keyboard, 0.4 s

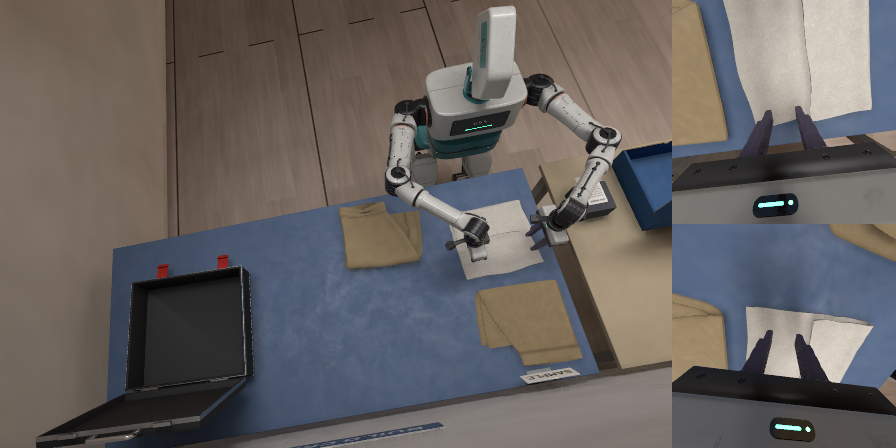R 319 1497 459, 14 99 3, -16 0 99, 42. L 529 1497 494, -14 99 -2, -16 0 99, 42. Base. Camera 1556, -11 92 36, 99 12 0

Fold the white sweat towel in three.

R> d1 f7 s32 x6 L> d10 f8 s26 x6
